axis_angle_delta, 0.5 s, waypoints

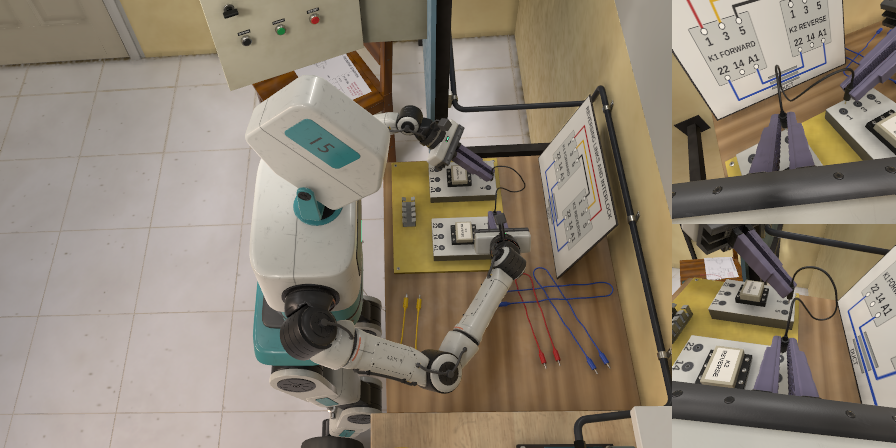R 471 206 90, 0 83 -55, 100 0 0, 10. L 463 336 99, 78 -31 -54, -37 -93 0, 10. Base. Camera 256 -806 1708, -10 53 -84, 99 2 -11

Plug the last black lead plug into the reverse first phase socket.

right position: 0.0 0.0 -0.6; gripper: 0.0
left position: -0.1 -0.1 -1.3; rotation: -0.35 0.94 -0.03 0.2; gripper: 0.0
base: 0.0 0.0 0.0
